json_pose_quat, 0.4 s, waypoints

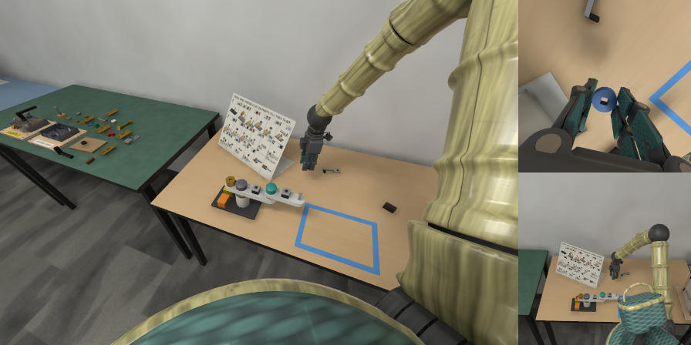R 677 -400 121, 2 0 -100, -97 23 -2, 33. Base. Head -16 45. Camera 128 -23 696, 68 -19 -71, -27 -96 0
{"arm": {"position": [0.677, -0.400, 0.121], "rotation": [0.008, -0.620, 0.785, -0.005], "gripper": 0.033}, "base": [0.000, 0.000, 0.000], "head": [-0.278, 0.786]}

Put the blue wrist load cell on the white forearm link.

{"arm": {"position": [0.555, -0.318, 0.197], "rotation": [0.005, -0.511, 0.860, -0.003], "gripper": 0.023}, "head": [-0.276, 0.786]}
